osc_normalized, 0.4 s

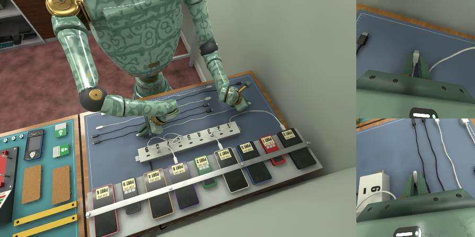R 380 -192 21, -12 -70 -71, -98 18 0, 11. L 483 355 21, 11 70 -70, 99 -17 -1, 15. Base. Camera 781 -194 832, -42 21 -88, 47 88 -1

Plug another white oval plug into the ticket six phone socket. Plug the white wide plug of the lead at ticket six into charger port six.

[0.000, 0.019, 0.197, 0.000, 0.000, 0.000, 1.00, -0.001, -0.026, 0.197, 0.000, 0.000, 0.000, 1.00, 0.000, 0.000, 0.000]
